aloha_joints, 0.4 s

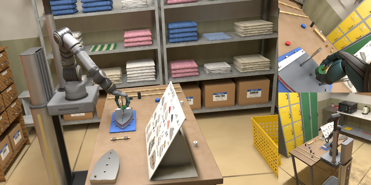R joints 96 17 51 131 -132 -19 86, 368 -213 96, 0 0 -100, 100 1 0, 22, tips 13 20 104, 20 54 106, 6 54 105. Torso joints 577. Base. Camera 504 -1649 728, -2 93 -36, 100 -1 -9
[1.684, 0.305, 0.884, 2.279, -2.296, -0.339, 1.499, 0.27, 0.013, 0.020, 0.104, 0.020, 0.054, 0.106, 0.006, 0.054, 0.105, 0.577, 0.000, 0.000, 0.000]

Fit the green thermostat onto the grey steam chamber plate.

[1.694, 0.312, 0.894, 2.296, -2.278, -0.324, 1.475, 0.08, 0.014, 0.027, 0.103, 0.020, 0.049, 0.105, 0.005, 0.052, 0.104, 0.577, 0.000, 0.000, 0.000]
